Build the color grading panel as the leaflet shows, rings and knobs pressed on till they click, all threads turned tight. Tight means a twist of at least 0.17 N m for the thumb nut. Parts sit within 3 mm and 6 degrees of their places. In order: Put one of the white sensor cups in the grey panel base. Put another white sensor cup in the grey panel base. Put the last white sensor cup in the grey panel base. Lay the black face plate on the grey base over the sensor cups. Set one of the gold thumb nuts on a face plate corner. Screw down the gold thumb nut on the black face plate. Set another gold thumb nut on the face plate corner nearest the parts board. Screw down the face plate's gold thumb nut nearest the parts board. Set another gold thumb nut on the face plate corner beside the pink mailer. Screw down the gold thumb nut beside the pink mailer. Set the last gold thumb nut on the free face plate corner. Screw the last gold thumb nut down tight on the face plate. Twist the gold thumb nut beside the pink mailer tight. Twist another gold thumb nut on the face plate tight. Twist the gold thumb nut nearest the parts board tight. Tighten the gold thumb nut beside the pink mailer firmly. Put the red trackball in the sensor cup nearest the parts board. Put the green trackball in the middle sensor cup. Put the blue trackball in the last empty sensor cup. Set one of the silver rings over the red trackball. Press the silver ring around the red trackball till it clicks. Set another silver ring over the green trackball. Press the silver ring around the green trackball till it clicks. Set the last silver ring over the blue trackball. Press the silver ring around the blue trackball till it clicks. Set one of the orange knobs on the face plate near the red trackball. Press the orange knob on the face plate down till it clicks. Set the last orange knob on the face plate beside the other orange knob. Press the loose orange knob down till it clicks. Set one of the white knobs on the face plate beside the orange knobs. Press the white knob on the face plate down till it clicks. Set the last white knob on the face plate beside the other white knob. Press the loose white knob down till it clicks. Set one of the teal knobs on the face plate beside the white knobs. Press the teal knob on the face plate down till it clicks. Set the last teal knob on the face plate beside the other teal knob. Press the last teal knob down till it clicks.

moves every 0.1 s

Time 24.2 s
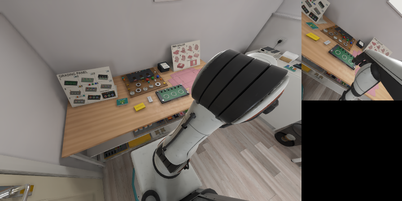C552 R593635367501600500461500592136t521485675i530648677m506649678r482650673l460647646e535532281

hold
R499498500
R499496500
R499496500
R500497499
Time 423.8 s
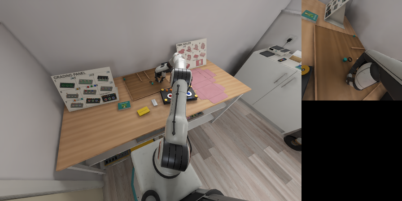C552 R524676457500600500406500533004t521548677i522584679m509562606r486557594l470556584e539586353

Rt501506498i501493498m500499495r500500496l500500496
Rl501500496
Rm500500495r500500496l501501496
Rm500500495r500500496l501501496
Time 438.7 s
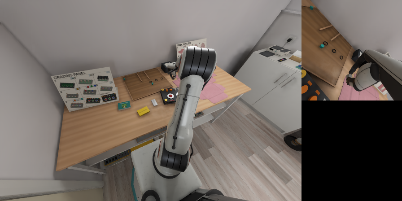C552 R556656445521597515462494592003t521548676i522583678m509563592r486560582l469558574e536547321

R529502452499498500500
R528505453
R527509456498499500500
R522511466498499500500
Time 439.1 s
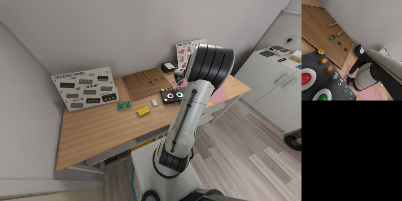C552 R567659427521597515460495592003t521548676i522583678m509563592r486560582l469558574e539541310

R514513478
R506511490
R501507496
hold
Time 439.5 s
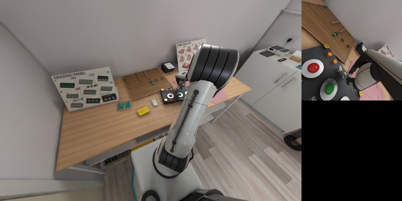C552 R570663422521597514460496592003t521548676i522583678m509563592r486560582l469558574e541541309

hold
hold
hold
hold
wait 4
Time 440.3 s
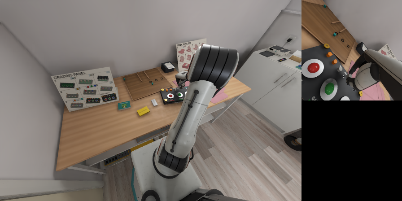C552 R570663422521597513460496592003t521548676i522583678m509563592r486560582l469558574e541541309

R498501498
R497502498
R497502497
R497502497
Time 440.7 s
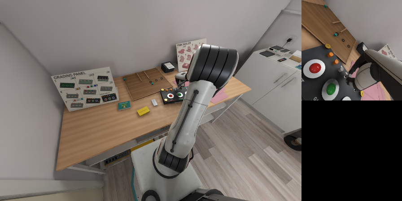C552 R569664422521597513460496592003t521548676i522583678m509563592r486560582l469558574e541541309

R497502497
R497502498
hold
R500501500
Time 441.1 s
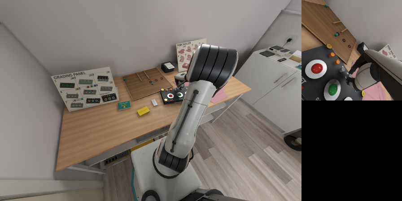C552 R568665421521597513460496592003t521548676i522583678m509563592r486560582l469558574e540541309

R501501501
R501502502
R500503500
R499504499
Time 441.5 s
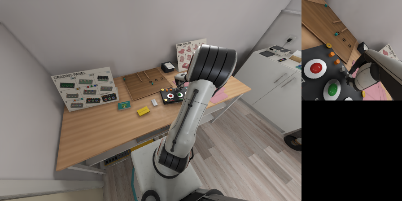C552 R569666422521597513460496592003t521548676i522583678m509563592r486560582l469558574e541541310

R499505499t502507499
R500505499
hold
R500499499
